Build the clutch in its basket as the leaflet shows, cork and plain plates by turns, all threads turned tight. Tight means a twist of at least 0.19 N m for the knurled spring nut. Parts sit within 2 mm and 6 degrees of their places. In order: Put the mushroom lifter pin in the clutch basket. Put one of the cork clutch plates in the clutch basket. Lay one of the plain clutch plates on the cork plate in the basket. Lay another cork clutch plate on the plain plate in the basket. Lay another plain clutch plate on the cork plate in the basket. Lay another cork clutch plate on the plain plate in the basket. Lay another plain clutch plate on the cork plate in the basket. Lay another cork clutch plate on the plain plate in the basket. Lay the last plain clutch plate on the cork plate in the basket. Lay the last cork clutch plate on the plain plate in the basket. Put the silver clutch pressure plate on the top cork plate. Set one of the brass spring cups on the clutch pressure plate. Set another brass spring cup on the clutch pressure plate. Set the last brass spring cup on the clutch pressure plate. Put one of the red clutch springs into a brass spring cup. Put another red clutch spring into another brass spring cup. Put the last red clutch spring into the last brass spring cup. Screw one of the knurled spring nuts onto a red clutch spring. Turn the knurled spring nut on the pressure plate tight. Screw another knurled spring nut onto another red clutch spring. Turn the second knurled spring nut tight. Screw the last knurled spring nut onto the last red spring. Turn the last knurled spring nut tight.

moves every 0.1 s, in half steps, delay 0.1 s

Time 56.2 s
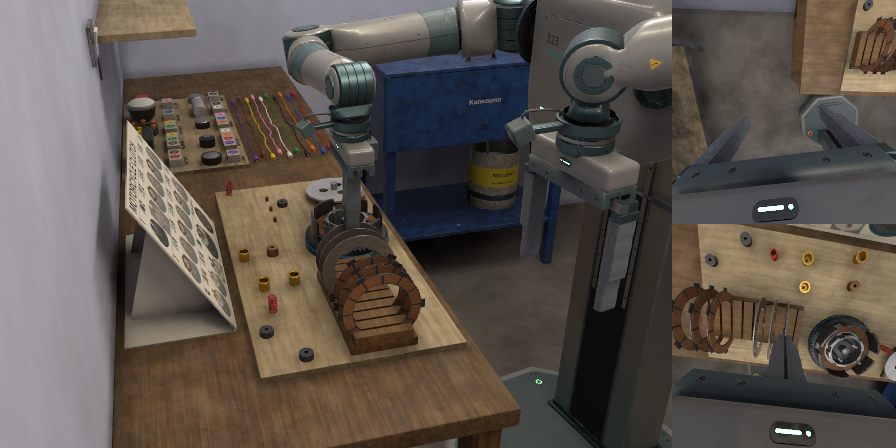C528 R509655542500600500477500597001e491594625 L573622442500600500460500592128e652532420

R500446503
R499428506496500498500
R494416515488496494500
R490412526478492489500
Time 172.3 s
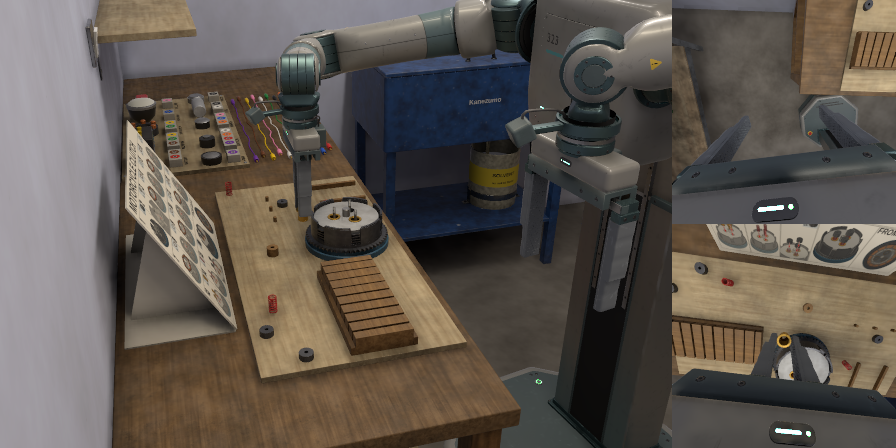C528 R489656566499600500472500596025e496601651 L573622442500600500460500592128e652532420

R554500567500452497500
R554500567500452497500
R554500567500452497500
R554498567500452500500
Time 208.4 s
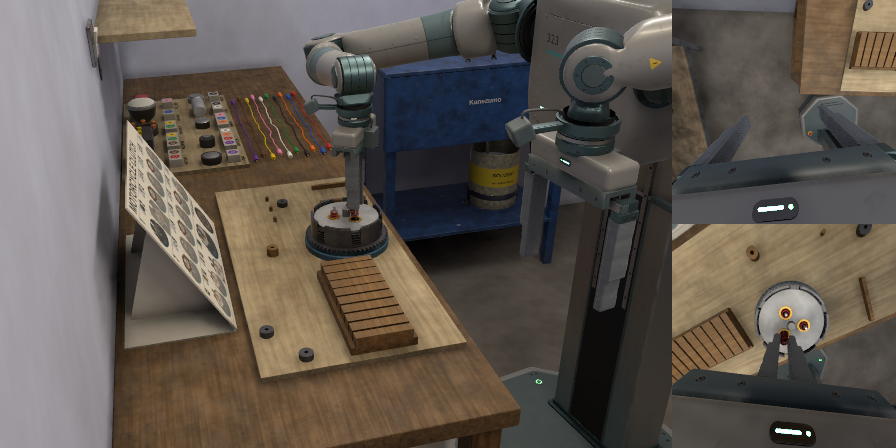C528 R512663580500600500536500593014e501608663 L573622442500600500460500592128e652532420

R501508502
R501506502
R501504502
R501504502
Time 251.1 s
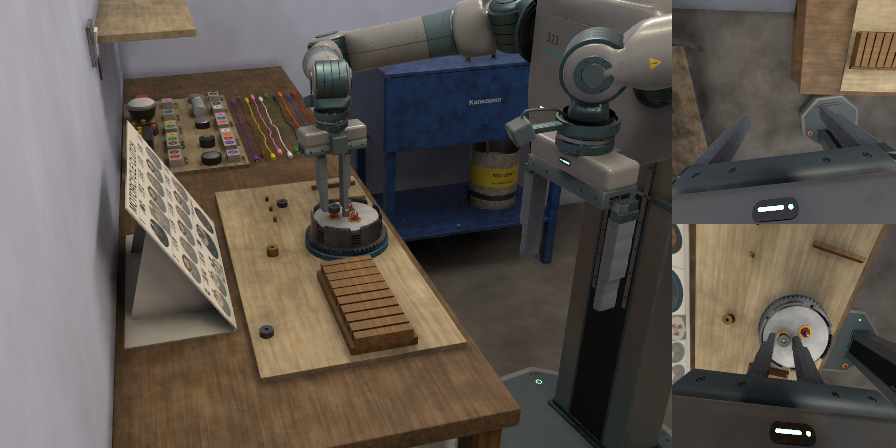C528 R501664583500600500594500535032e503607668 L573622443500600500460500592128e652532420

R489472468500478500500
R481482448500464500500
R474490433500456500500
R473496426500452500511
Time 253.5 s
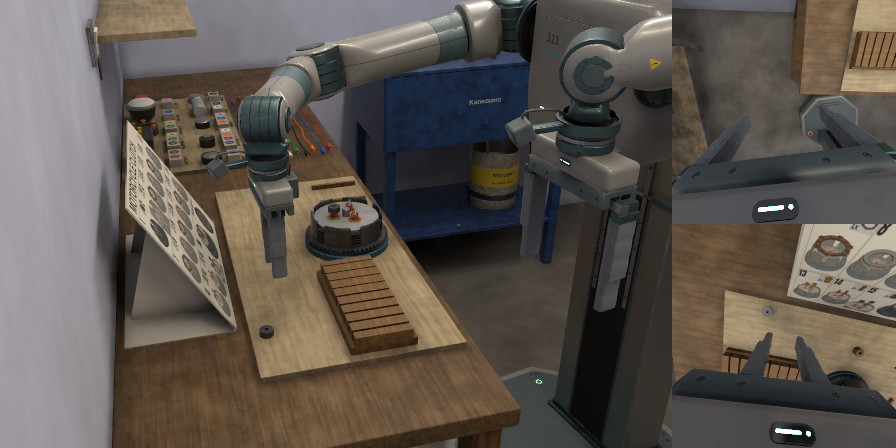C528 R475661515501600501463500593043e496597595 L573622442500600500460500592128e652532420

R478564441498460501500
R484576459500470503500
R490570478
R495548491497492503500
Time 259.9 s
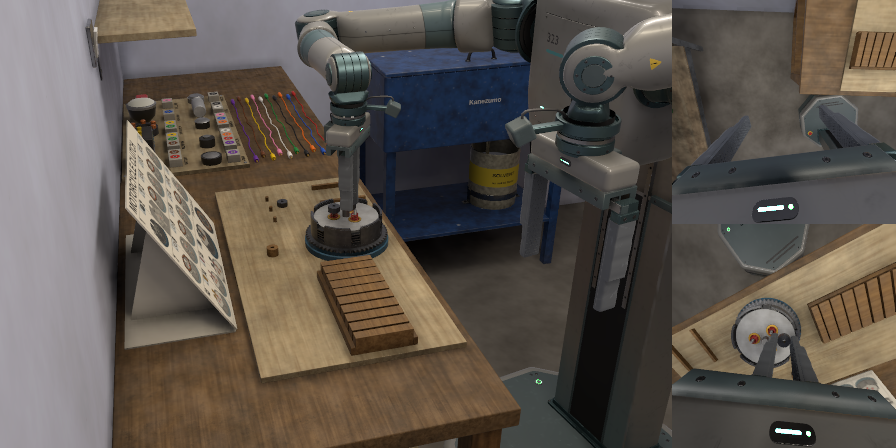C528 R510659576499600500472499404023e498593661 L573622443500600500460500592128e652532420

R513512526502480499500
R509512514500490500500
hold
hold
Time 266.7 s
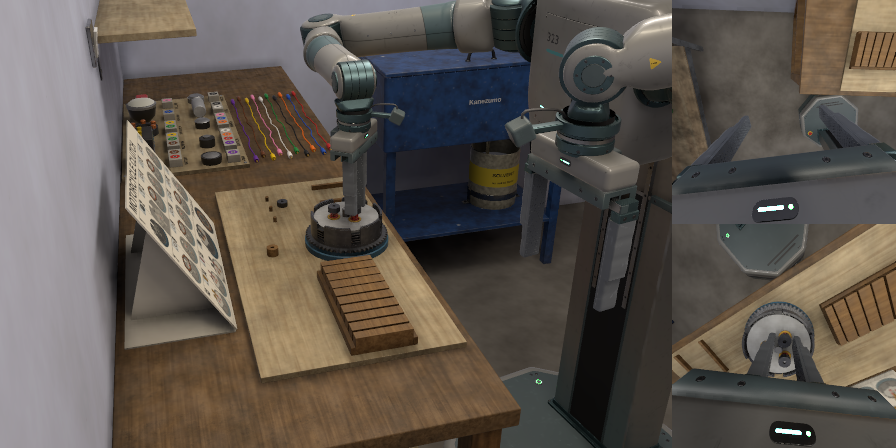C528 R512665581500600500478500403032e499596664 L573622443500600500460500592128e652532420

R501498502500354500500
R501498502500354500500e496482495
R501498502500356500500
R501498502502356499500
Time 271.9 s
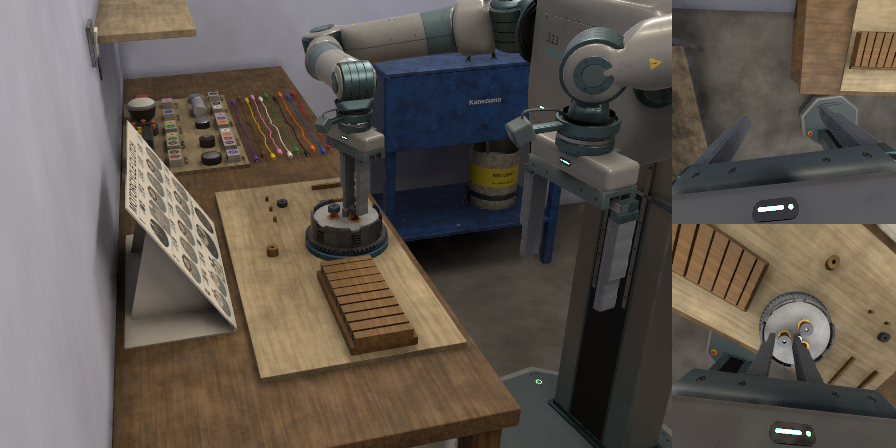C528 R512665580500600500426500567032e500602664 L573622442500600500460500592128e652532420

R501498502500352500500
R501498502500354500500e496480501
R501500502499354498500
R501498502499354498500
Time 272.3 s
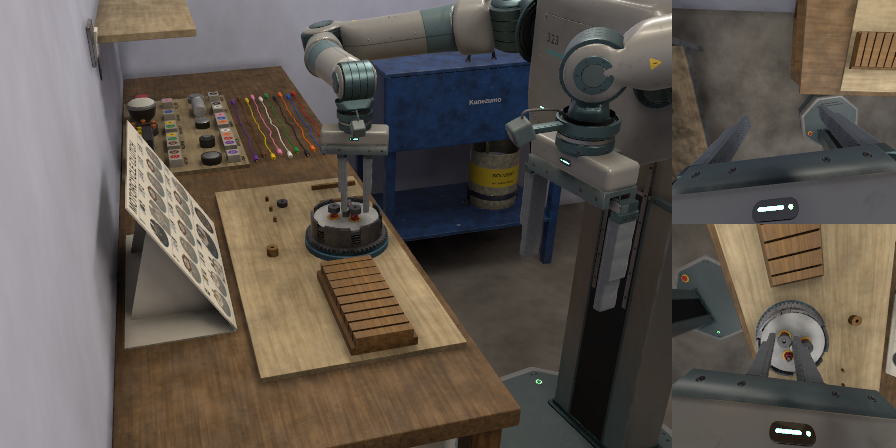C528 R512664580500600500400500491032e499599664 L573622442500600500460500592128e652532420

R501498502500354500500
R501498502500354500500
R501500502500352500500
R501500502500352500500e496480498
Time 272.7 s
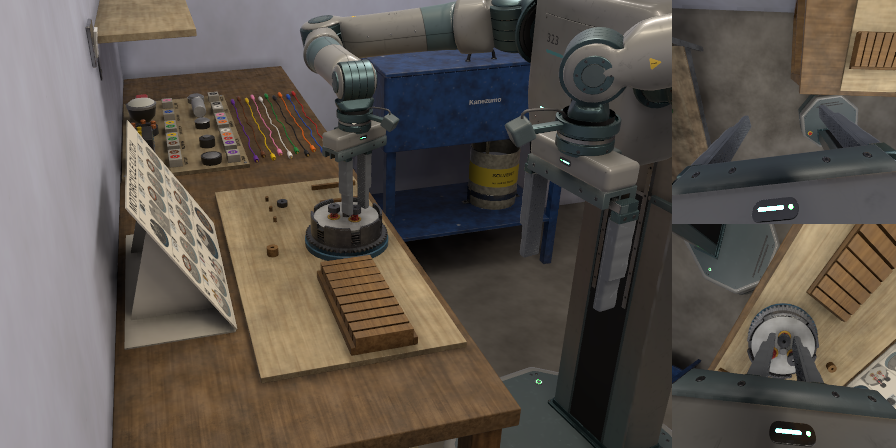C528 R512664580500600500439500420032e499597664 L573622443500600500460500592128e652532420

R501498502500352500500
R501498502500354500500
R501498502500354500500
R501498502502354499500
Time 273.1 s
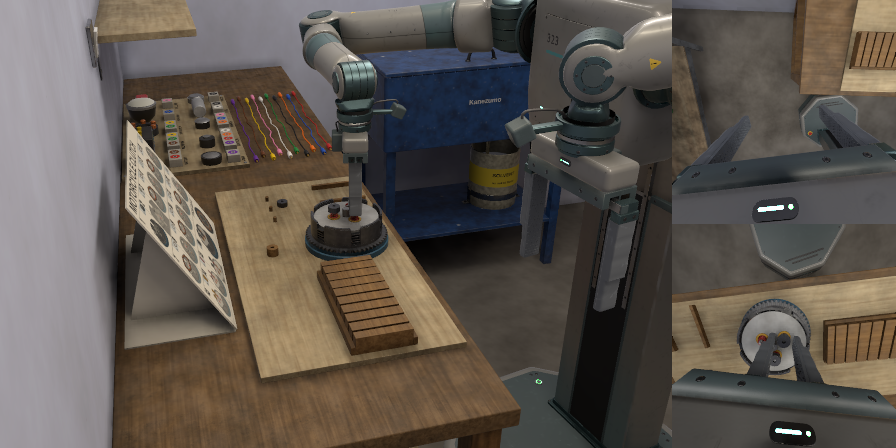C528 R512664580500600500518500402032e499594664 L573622442500600500460500592128e652532420

R501498502500354500500
R501498502500354500500e497486497
R501498502500354500500
R501498502500368500500
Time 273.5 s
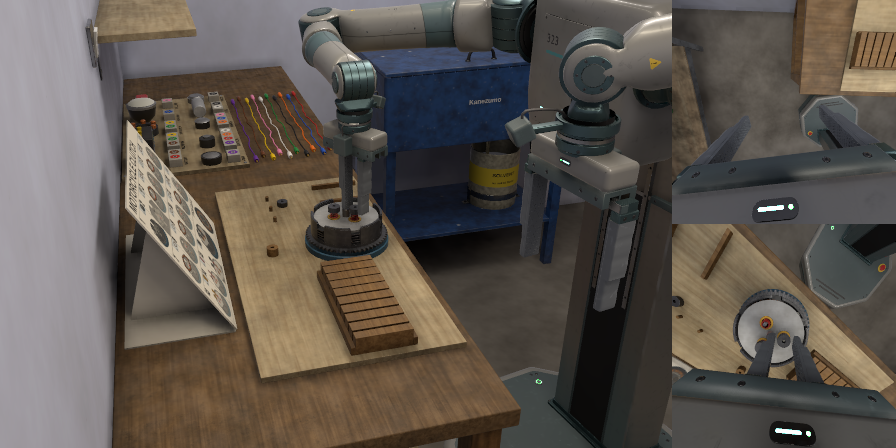C528 R512664580500600500584500446032e498592664 L573622442500600500460500592128e652532420

R501500502500444500500
R501500502500534500468
R501500502500604500500e500506497
R501498502500636500500
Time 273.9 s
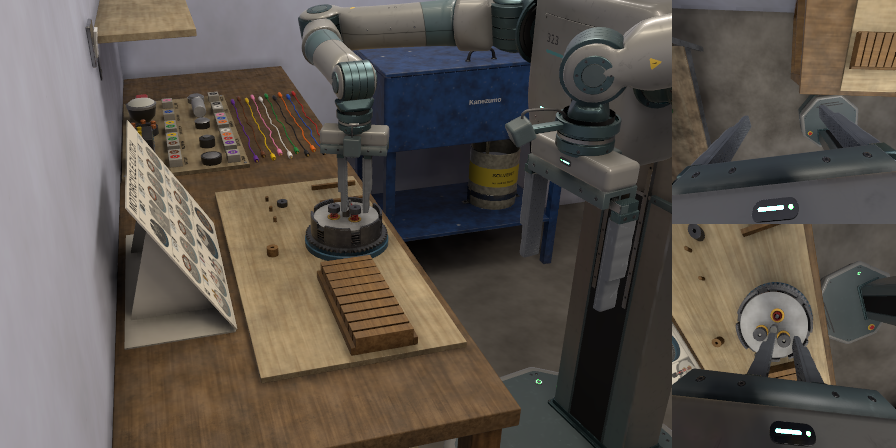C528 R512665580500600500595500469023e498593664 L573622442500600500460500592128e652532420

R501498502500644500500
R501498502500646500500
R503498500500646500500
R503498500500648500500e502514499
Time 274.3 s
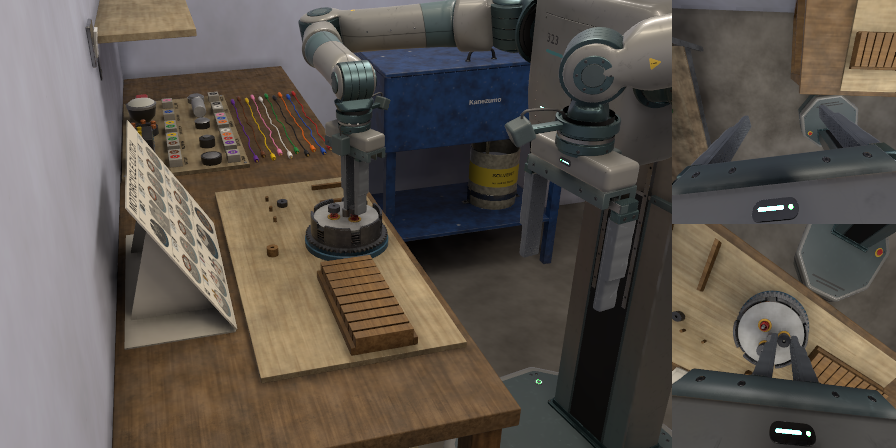C528 R512665580500600500544500410023e499595664 L573622442500600500460500592128e652532420

R503498500501648502500
R503498500501648502500
R503498500501646502500
R503498500500646500500e502514499
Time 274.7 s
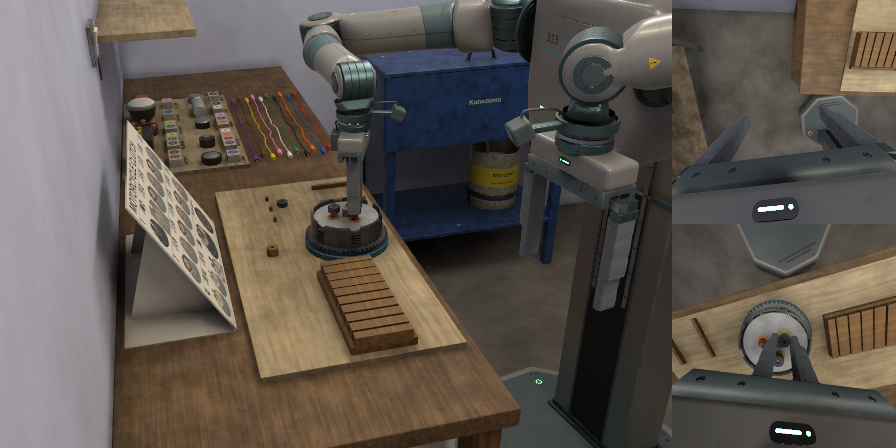C528 R512665580500600500463500407023e499597664 L573621443500600500460500592128e652532420

R503498500500646500500
R503498500500646500500
R503498500500646500500e502512499
R503500500498646501500
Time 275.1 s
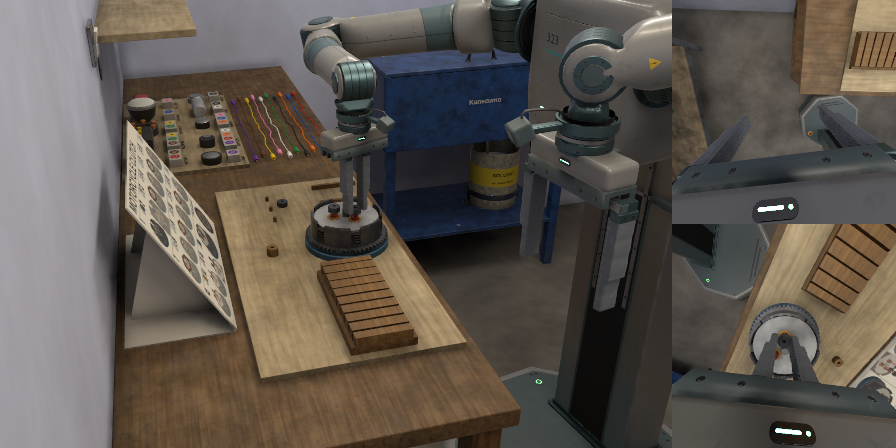C528 R512665580500600501407500464023e500599664 L573622443500600500460500592128e652532420

R503500500498648501500
R503500500498648501500
R503500500501648502500e502516499
R503500500501646502500
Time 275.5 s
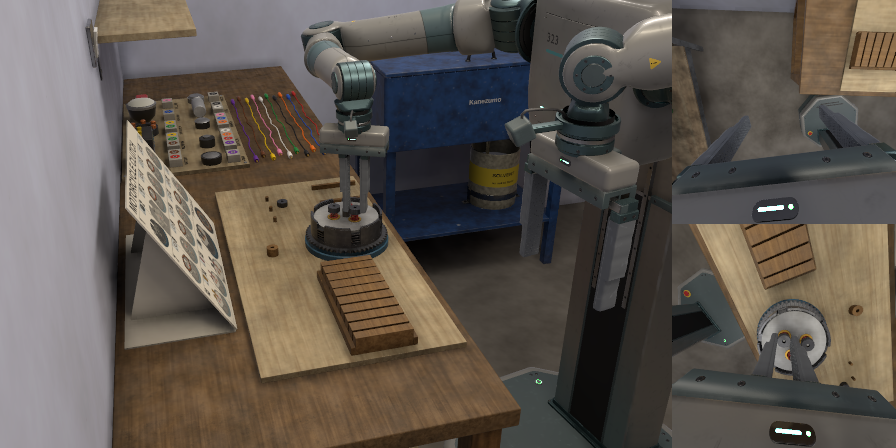C528 R512665580500600500410500544023e500602664 L573622443500600500460500592128e652532420

R501500502501646502500
R501500502501646502500
R501500502501646502500e502516496
R501500502501646502500
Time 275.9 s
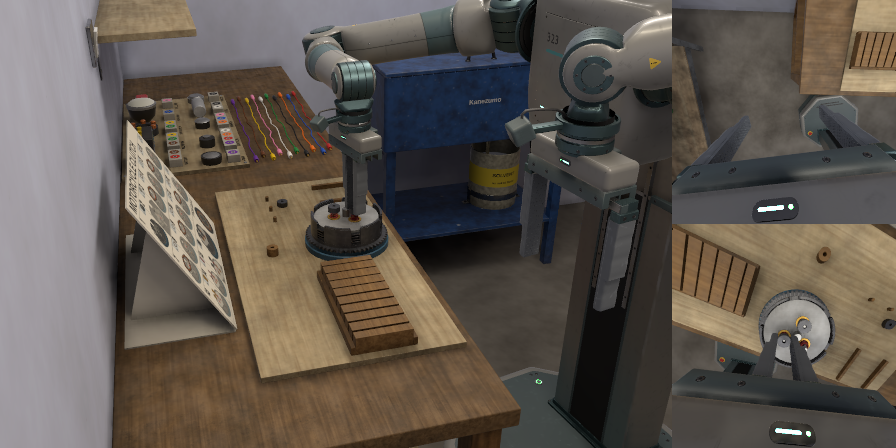C528 R512665580501600500472500596023e501605664 L573622443500600500460500592128e652532420

R501500502501648502500
R501500502501648502500
R501500502501648502500e502516493
R501500502500638500500
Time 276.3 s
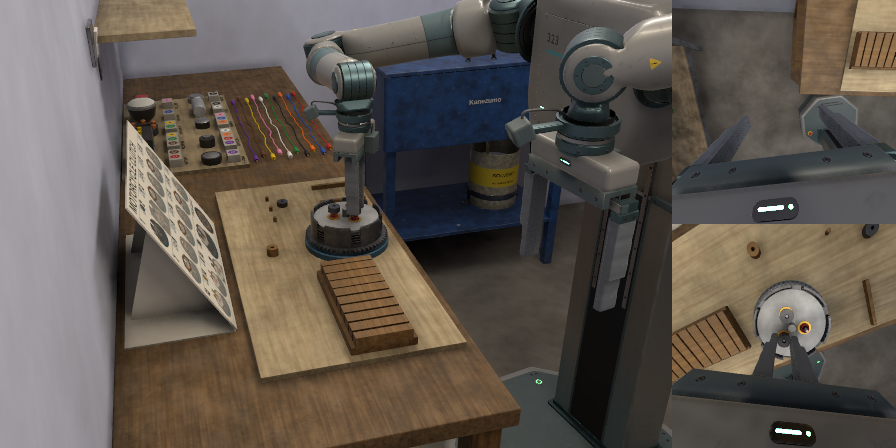C528 R512665580500600500552500586023e501608664 L573622442500600500460500592128e652532420

R501500502500600500500
R501500502500556500500
hold
hold
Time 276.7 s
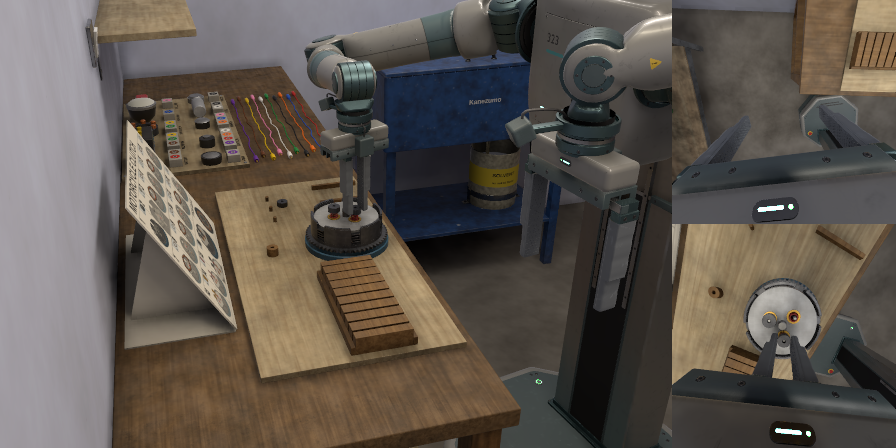C528 R512665580500600500588500547023e502609663 L573622442500600500460500592128e652532420

hold
hold
R501498502500454500510
R503496503500408500509
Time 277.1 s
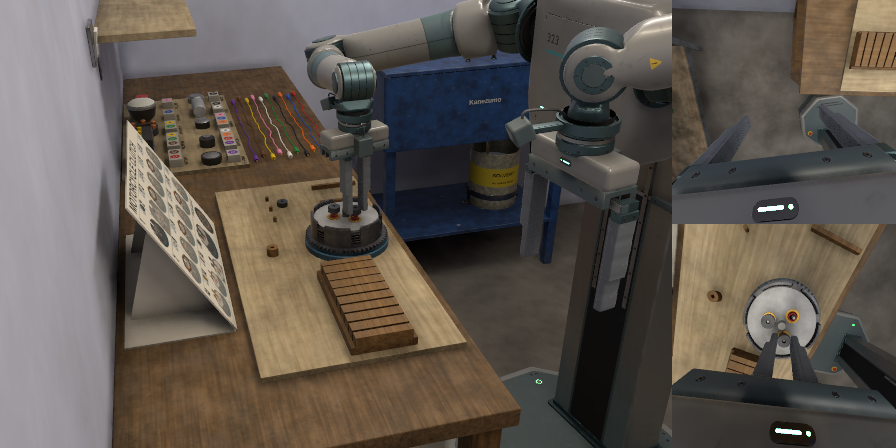C528 R512665580500600500589500546026e502609663 L573622442500600500460500592128e652532420

R501496502500370500500
R503496503500358500500e494478502
R501498502500354500500
R501498502500354500500
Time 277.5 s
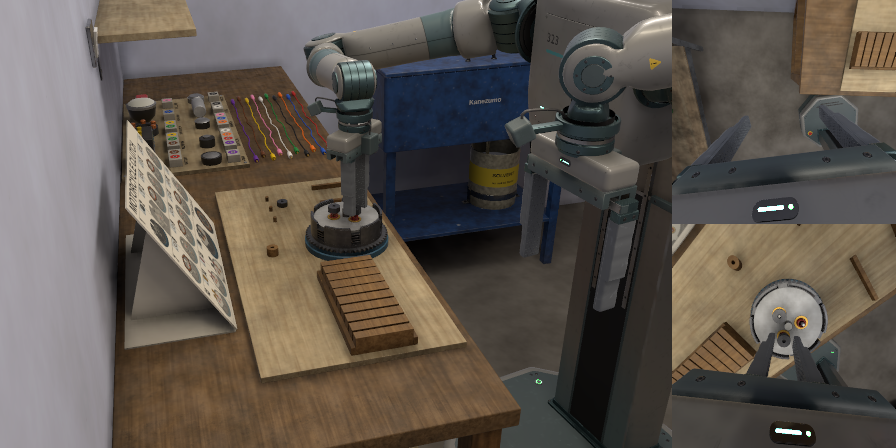C528 R512665580500600501539500592033e501606664 L573622442500600500460500592128e652532420

R501498502500354500500
R501498502500354500500
R501498502499354498500e497480503
R501498502499354498500
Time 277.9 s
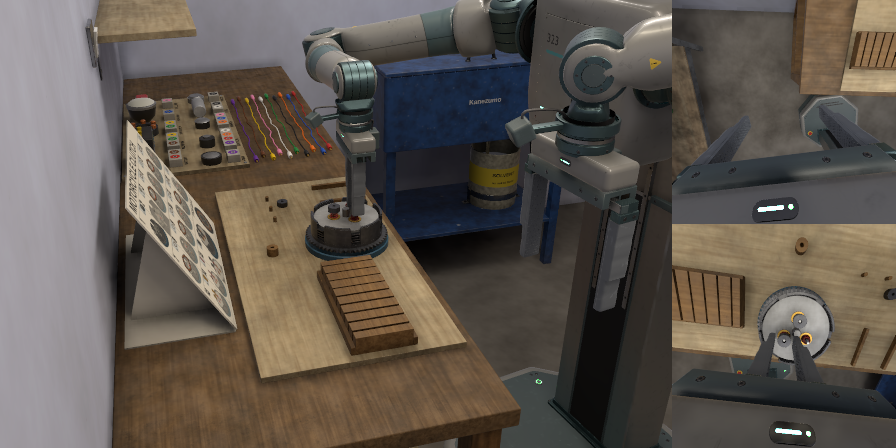C528 R512665580500600501459499591032e500604664 L573622442500600500460500592128e652532420

R501498502499354498500
R503500503500354500500
R501498502500354500500
R501498502500354500500e496484498
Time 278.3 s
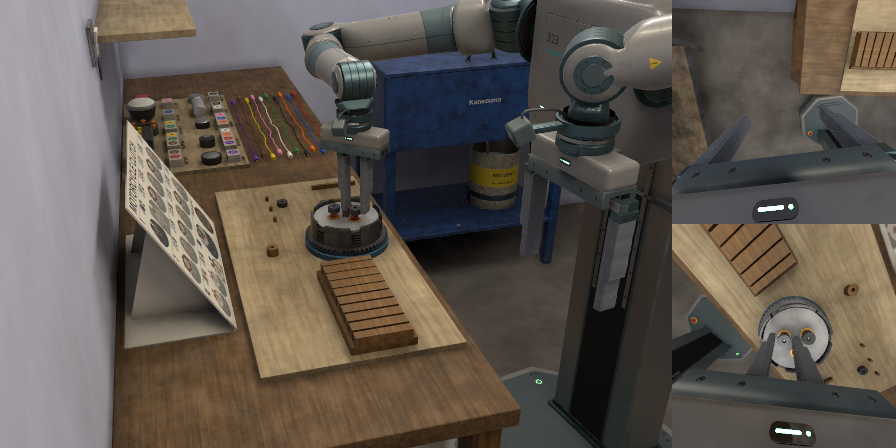C528 R512665580500600500405500532032e500601664 L573622442500600500460500592128e652532420

R501498502500352500500
R501498502500352500500
R501498502500354500500e496480498
R501498502500354500500
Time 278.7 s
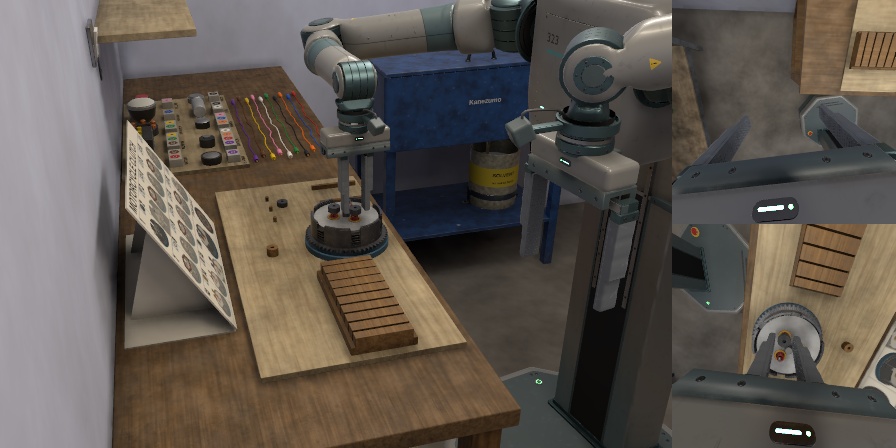C528 R512664580500600500413500451032e499598664 L573622442500600500460500592128e652532420

R501498502499354498500
R501498502500354500500
R501498502500354500500
R501500502500354500500
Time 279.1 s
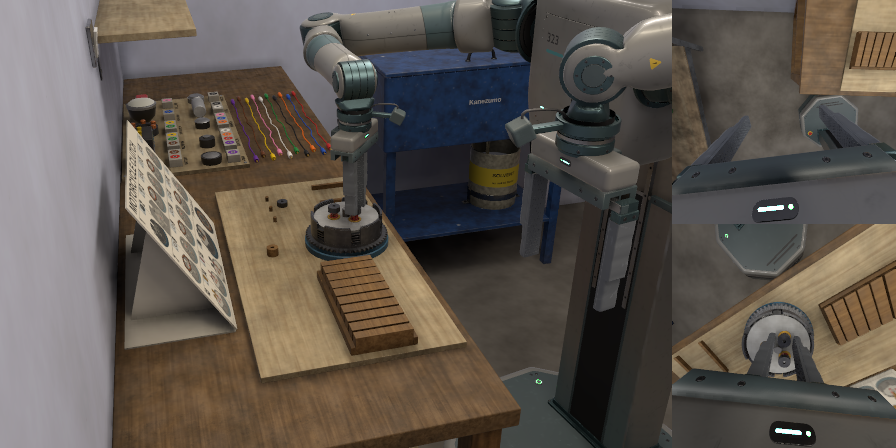C528 R512664580500600500477500403032e499596664 L573622442500600500460500592128e652532420

R501500502500354500500e497486497
R501498502500354500500
R501498502500352500500
R501498502500352500500
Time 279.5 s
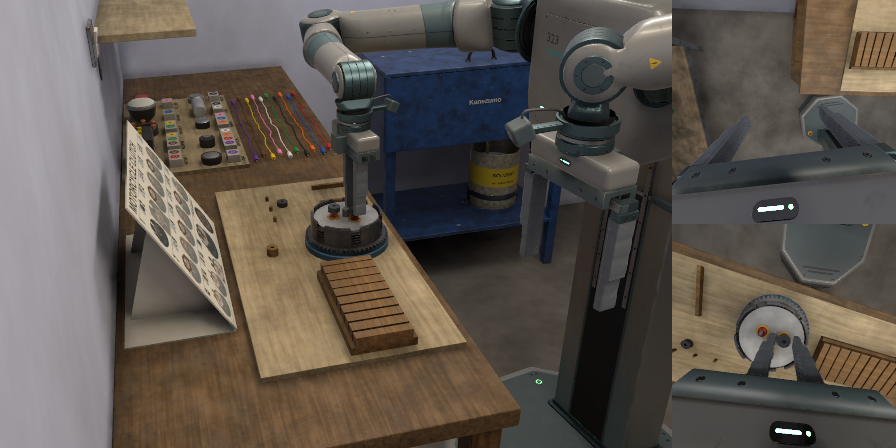C528 R512664580500600500555500417032e499594664 L573622442500600500460500592128e652532420

R501498502500354500500e496482495
R501498502500370500500
R501498502500446500500
R503498500500534500468
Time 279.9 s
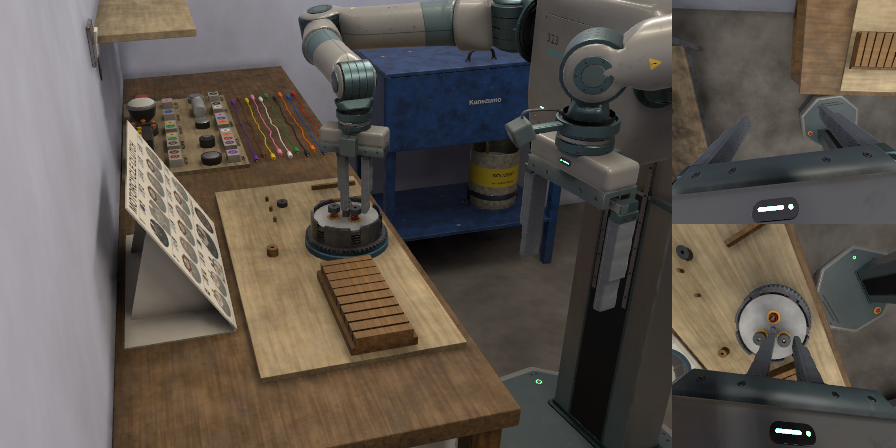C528 R512664580500600500598500480032e498591664 L573622443500600500460500592128e652532420

R501500502500604500500
R501500502501636502500
R501500502500644500500e502512499
R501500502500646500500
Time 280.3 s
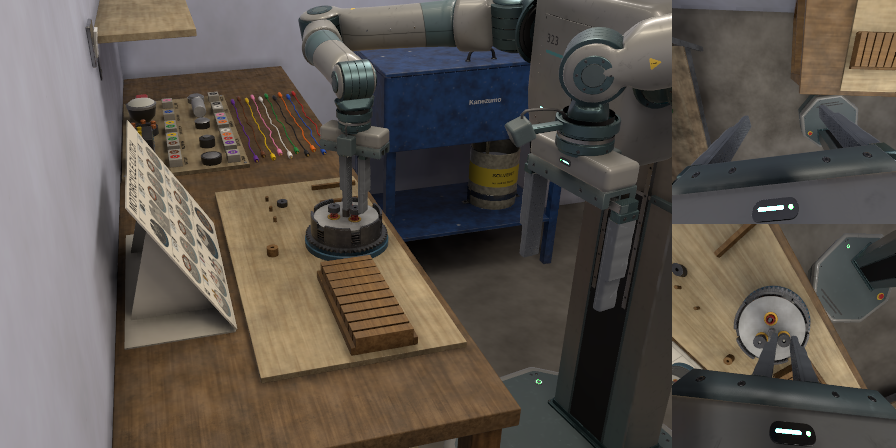C528 R512664580500600500576500435023e499594664 L573622443500600500460500592128e652532420

R501500502500646500500
R501500502500648500500
R501500502500648500500
R501500502500648500500e502512499
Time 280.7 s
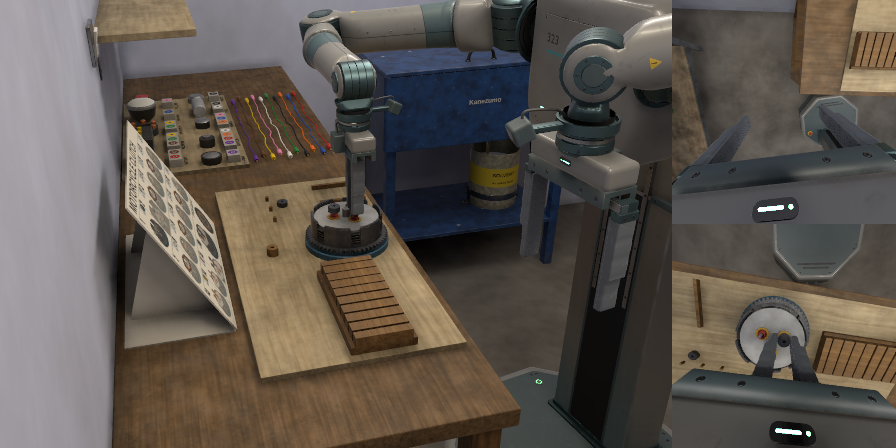C528 R512664580500600500504500400023e499596664 L573622443500600500460500592128e652532420

R501500502500646500500
R501500502500646500500
R501500502500646500500
R501500502500646500500
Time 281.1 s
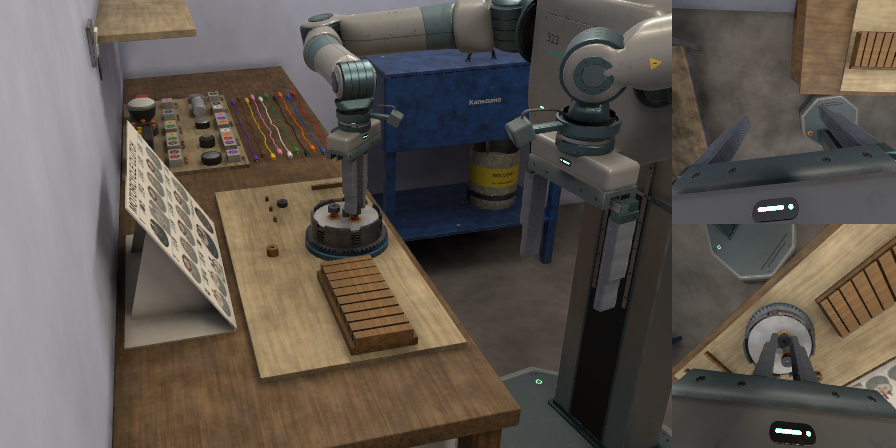C528 R512664580500600500429500430023e500598664 L573622442500600500460500592128e652532420

R503500503500646500500e503514497
R503500503500646500500
R503500503500648500500
R501500502500648500500
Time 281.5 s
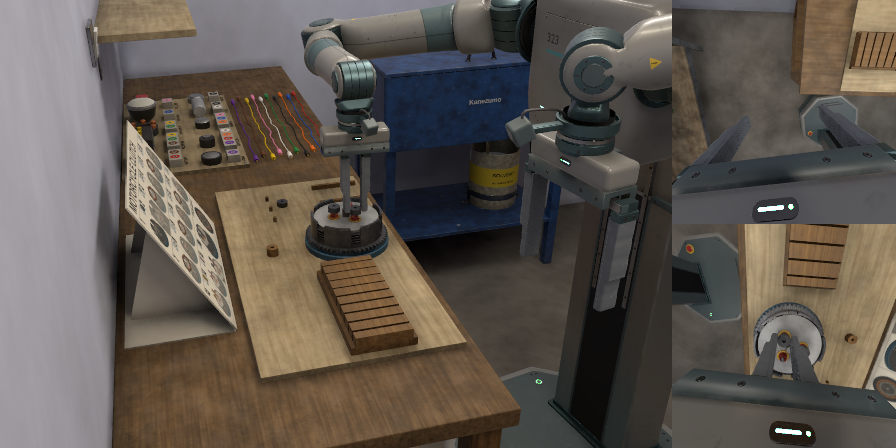C528 R512664580500600500400500505023e500600664 L573621442500600500460500592128e652531420

R501500502500648500500e502514496
R501500502500646500500
R501500502500646500500
R501500502500646500500
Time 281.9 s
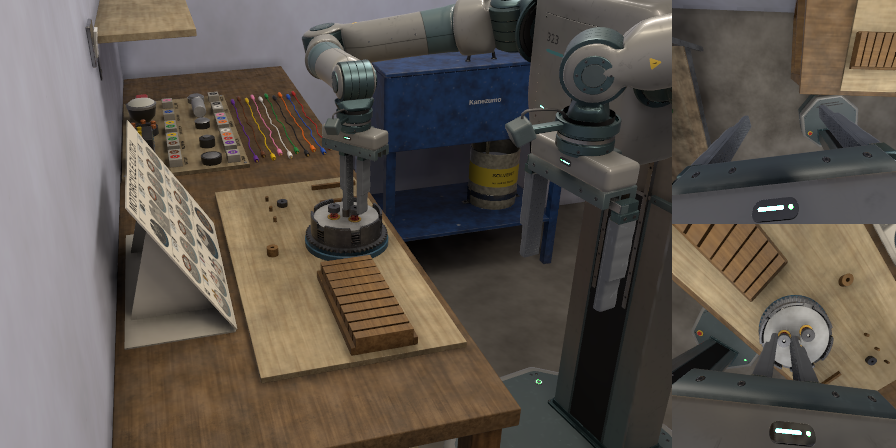C528 R512664580500600500436500577023e501603664 L573622443500600500460500592128e652532420

R503500503500646500500
R503500503500646500500e503518495
R503500503500648500500
R501500502500648500500
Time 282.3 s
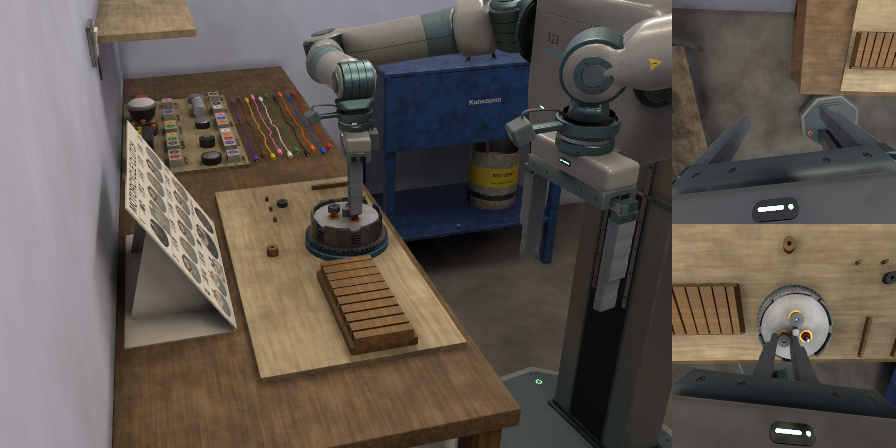C528 R512665580500600500513500599023e501606664 L573622442500600500460500592128e652532420

R501500502500648500500e503518497
R501500502500638500500
R501500502500600500500
R501500502500556500500
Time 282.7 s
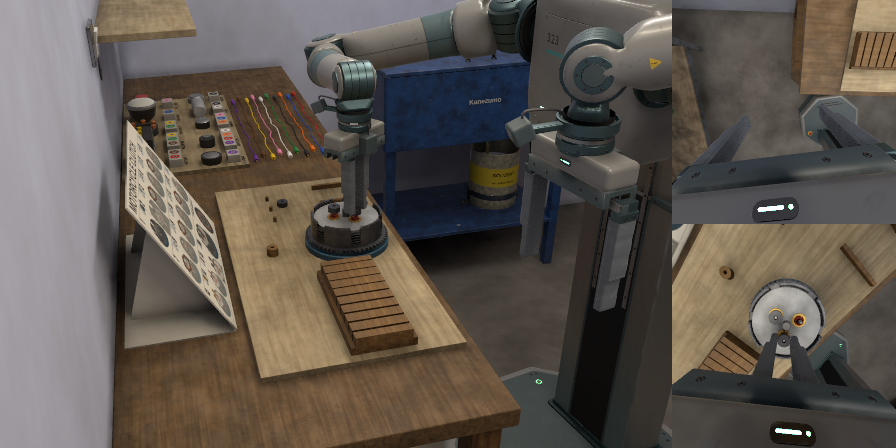C528 R512665580500600500581500559023e502609664 L573622443500600500460500592128e652532420

hold
hold
hold
hold
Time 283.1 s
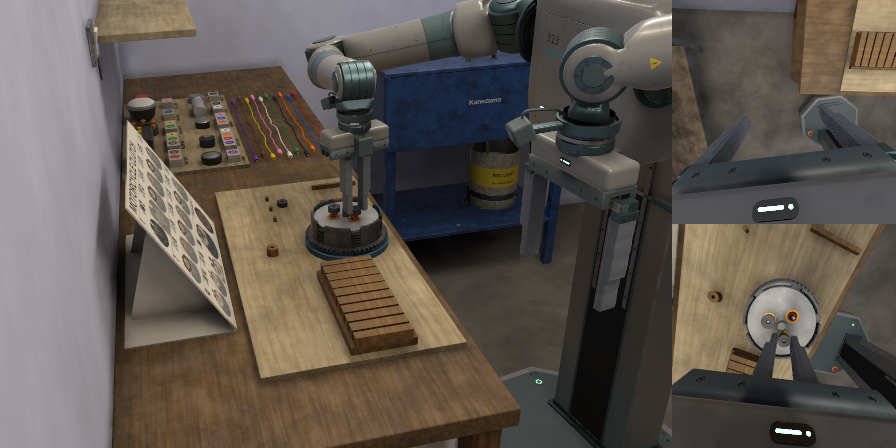C528 R512665580500600500589500546023e502609664 L573622442500600500460500592128e652532420

R503500503500454500510
R504500502500408500509e496484501
R503498500500370500500
R501496502500358500500
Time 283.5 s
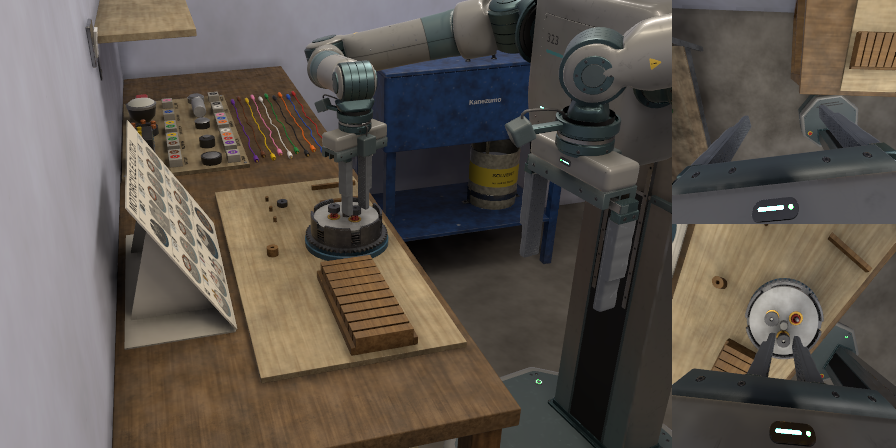C528 R513665580500600500565500576032e501608664 L573622443500600500460500592128e652532420

R501498502500354500500
R501498502500354500500
R501498502500354500500e495482504
R501498502500354500500
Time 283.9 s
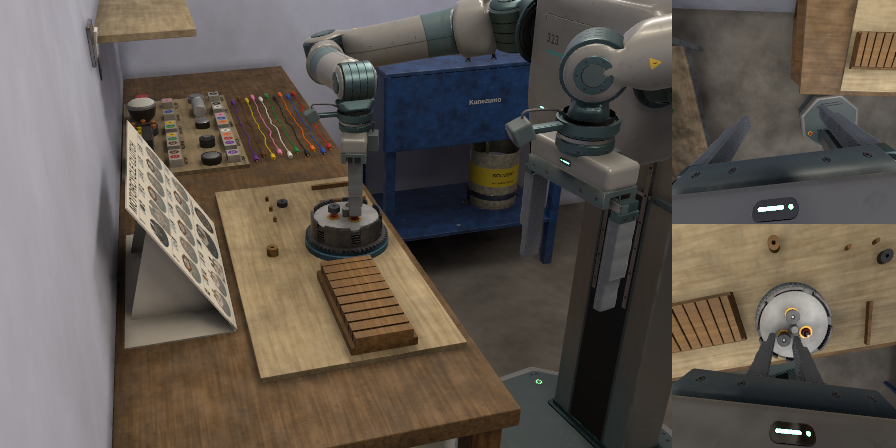C528 R512665580500600500489500599032e501605664 L573622443500600500460500592128e652532420

R501498502500354500500
R501500502499354498500
R501498502499354498500e497482503
R501500502500352500500
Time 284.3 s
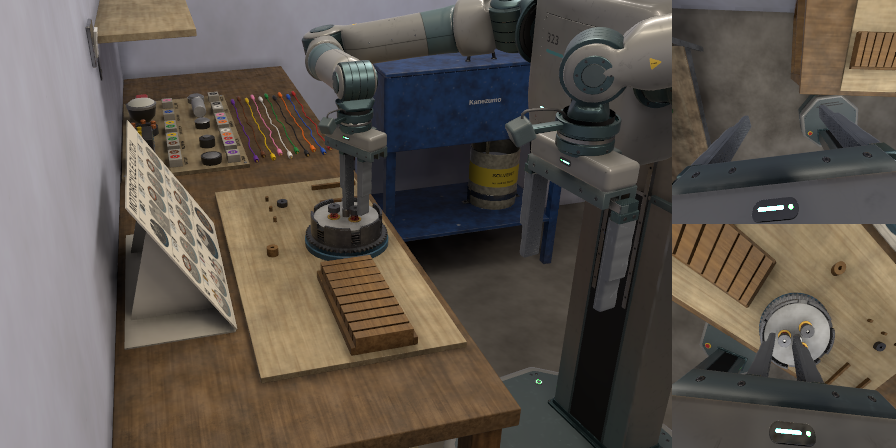C528 R512665580500600500420500559032e500602664 L573622442500600500460500592128e652532420

R501498502500352500500
R501498502500352500500
R501498502500354500500e496480501
R501498502500354500500
